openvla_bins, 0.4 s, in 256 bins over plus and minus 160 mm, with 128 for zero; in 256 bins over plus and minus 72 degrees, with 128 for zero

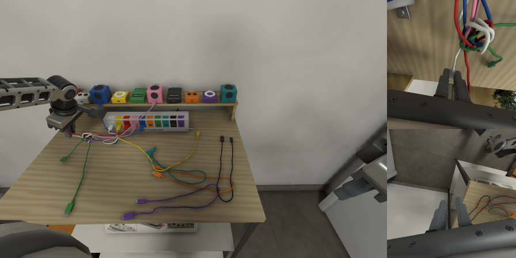R 300 119 330, -8 62 78, -90 30 -33, 19. L -467 14 642, -37 64 68, -16 67 -72, 11. Base. Head 25 42. Camera 504, 0 -74 -67

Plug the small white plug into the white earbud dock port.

128 128 128 128 128 128 44 122 128 126 127 126 127 0 128 128 128 128 128
